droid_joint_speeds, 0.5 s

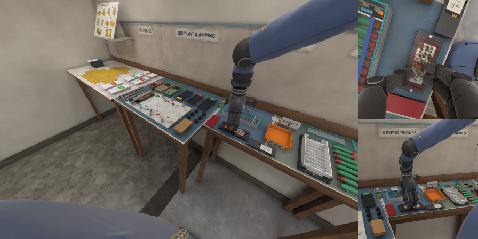R joints 133 4 -128 108 -53 33 -1, 667 54 38, -2 -12 -99, -99 -15 4, 20, tips 0 -22 177, 15 21 178, -15 21 178. Torso joints 446. Camera 128 43 471, 64 41 -65, 53 -85 0

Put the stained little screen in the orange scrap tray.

[0.00, 0.00, 0.00, 0.00, 0.00, 0.00, 0.00, 1.00, 0.000, 0.018, -0.005, 0.000, -0.013, -0.003, 0.000, -0.012, -0.004, 0.000]
